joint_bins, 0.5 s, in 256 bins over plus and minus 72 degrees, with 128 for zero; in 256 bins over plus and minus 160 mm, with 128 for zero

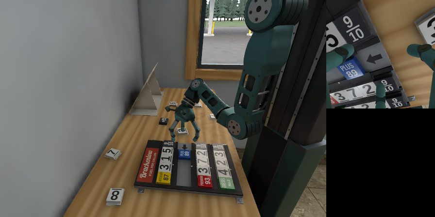R joints 81 -4 113 45 -107 103, 198 -236 65, 3 7 -100, -98 -20 -4, 97, tips 0 -57 152, 49 28 152, -49 28 153. Torso joints 812. Base. Camera 489 392 573, -25 -85 -47, -96 29 -1

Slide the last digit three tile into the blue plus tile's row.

139 153 94 122 123 101 169 128 128 128 128 128 128 128 128 128 128 128 128 128
